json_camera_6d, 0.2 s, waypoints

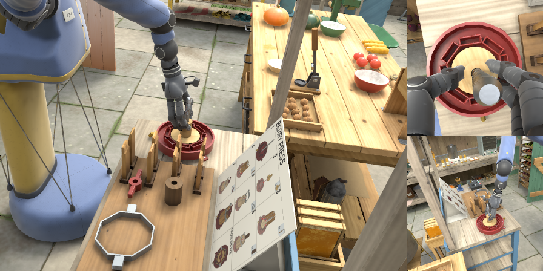R -62 -49 1336, 22 86 46, -31 51 -80, 28, tips 0 -25 176, 15 26 178, -15 25 178. Base. Camera 1689, 10 -81 -58
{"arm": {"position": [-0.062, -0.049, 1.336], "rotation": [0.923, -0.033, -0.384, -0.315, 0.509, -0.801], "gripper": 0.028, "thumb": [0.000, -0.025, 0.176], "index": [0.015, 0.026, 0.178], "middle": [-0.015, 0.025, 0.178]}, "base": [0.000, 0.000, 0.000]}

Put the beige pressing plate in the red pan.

{"arm": {"position": [-0.061, -0.047, 1.336], "rotation": [0.923, -0.033, -0.384, -0.315, 0.509, -0.801], "gripper": 0.015, "thumb": [0.000, -0.025, 0.176], "index": [0.015, 0.026, 0.178], "middle": [-0.015, 0.025, 0.178]}, "base": [0.000, 0.000, 0.000]}
